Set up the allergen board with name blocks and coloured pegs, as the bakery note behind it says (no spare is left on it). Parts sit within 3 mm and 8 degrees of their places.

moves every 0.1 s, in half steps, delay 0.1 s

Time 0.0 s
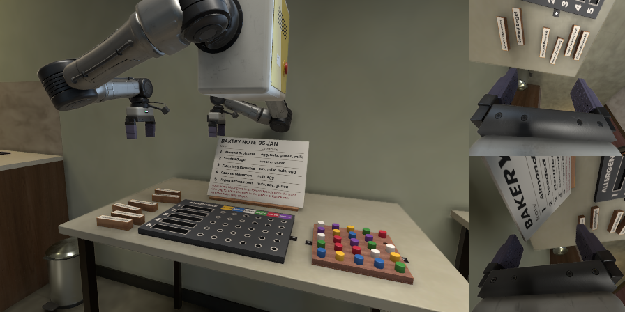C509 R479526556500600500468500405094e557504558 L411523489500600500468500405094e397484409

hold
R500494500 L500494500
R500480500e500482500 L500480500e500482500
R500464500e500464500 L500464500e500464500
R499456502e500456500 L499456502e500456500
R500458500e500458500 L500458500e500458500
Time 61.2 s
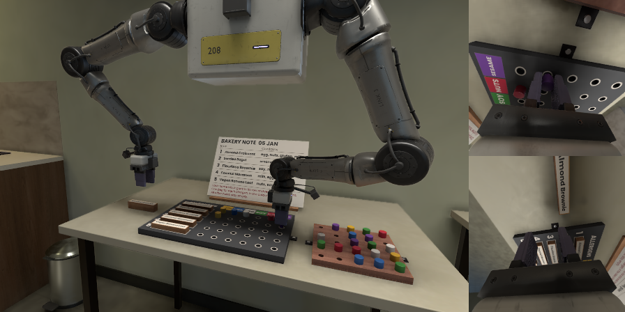C509 R417566478500600500532500595039e365457481 L540588447500600500467500405020e596522390

hold
hold
L500506500e493502496
L501514498
L501514498
L501510498498500499510
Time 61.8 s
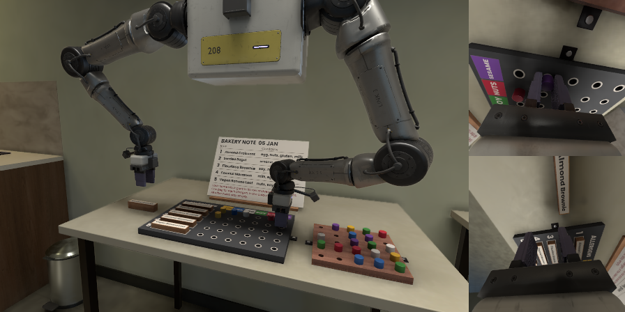C509 R417566478500600500532500595039e365457481 L540590447500600500467500406020e595522390

L500506500
L500506500500500500500
hold
hold
hold
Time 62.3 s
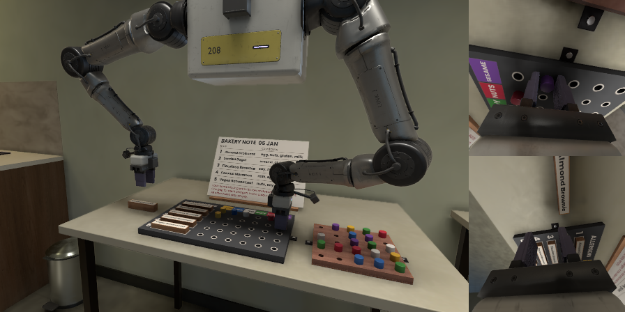C509 R417566478500600500532500595039e365457481 L540591447500600500467500406030e595523390

L500496500
L500482500
L506468499500500500504
L526462493
L547464485
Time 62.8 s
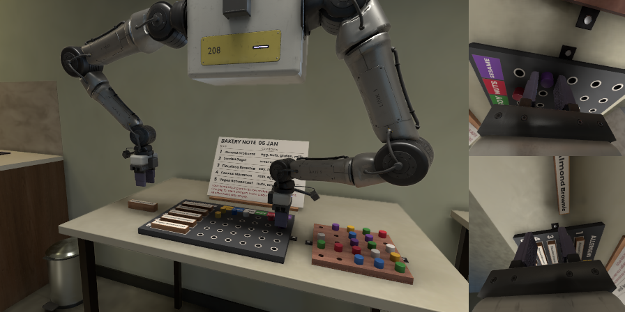C509 R417566478500600500532500595039e365457481 L541588447500600500467500406030e596522390

L575472477e560462470
L591480473e569452463
L599490471e572444466
L599498471e570440469
L598500470e568436472
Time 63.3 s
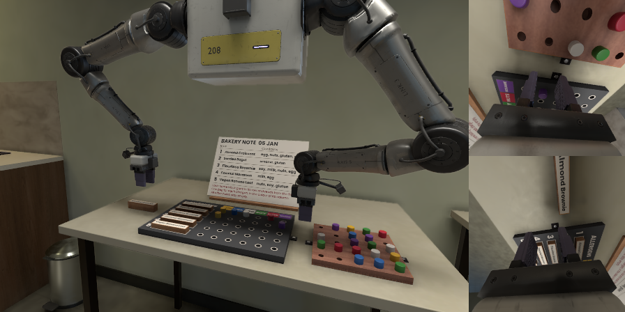C509 R417566478500600500532500595039e365457481 L561581441500600500467500406034e613511382

L598500470e563436476
L596504474e553438480
L586510474e543444485
L565518480e527464491
L545524486e512484496
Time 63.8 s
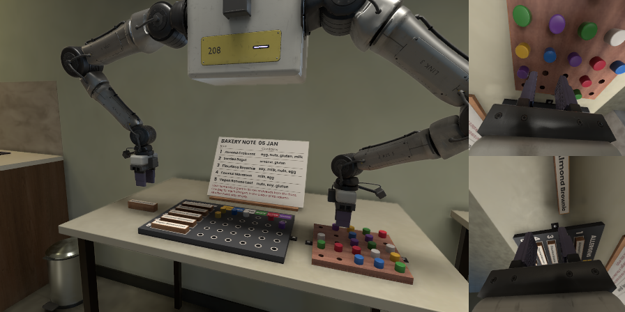C509 R417566478500600500532500595039e365456481 L587582433500600500467500406034e628494376

L520520494
L504510498
hold
hold
hold
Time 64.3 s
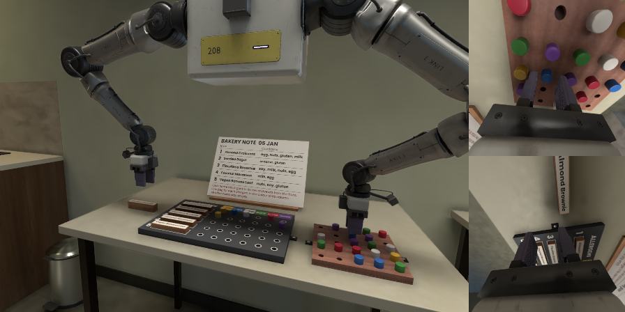C509 R417566478500600500532500595039e365457481 L593586431500600500467500406034e630492375

L500516500
L500528500500500500479
L499526502
L500518500
hold
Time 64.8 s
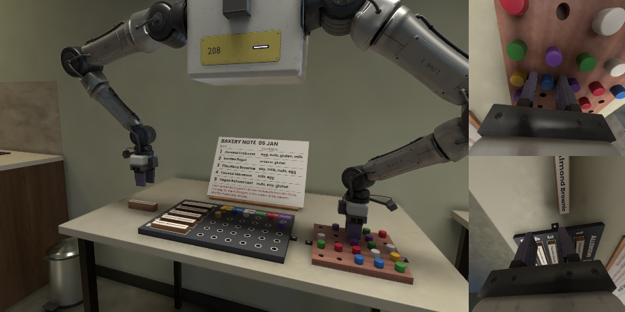C509 R417566478500600500532500595039e365457481 L593591431500600500467500406031e628495376

L500502500
L500500500500500500490
L500500500500500500490
L500498500500500500490
L500482500
L497462501
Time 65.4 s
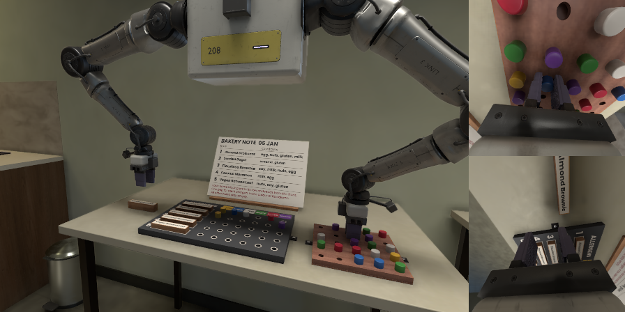C509 R417566478500600500532500595039e365457481 L593591431500600500467500406019e628495376

R500500500 L481452504
L457452508e496502495
L425460513e474530500
L401474517e457552508
L391488522e441566517
